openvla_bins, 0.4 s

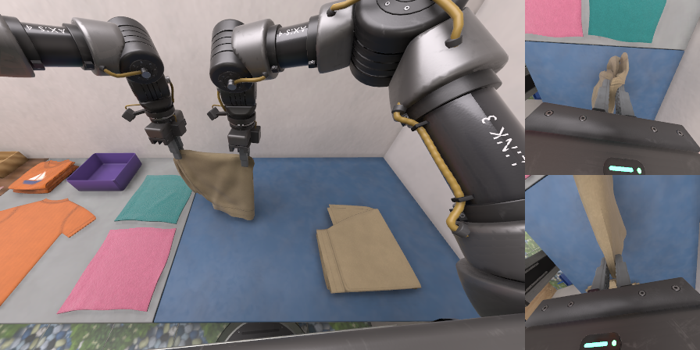R -51 -44 529, 0 70 71, 17 -70 69, 12. L -264 -69 556, 0 69 72, 17 -71 68, 12. Base. Camera 626, 0 -70 -72

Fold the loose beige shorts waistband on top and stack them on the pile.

128 128 128 128 128 128 16 128 128 128 128 128 128 15 128 128 128
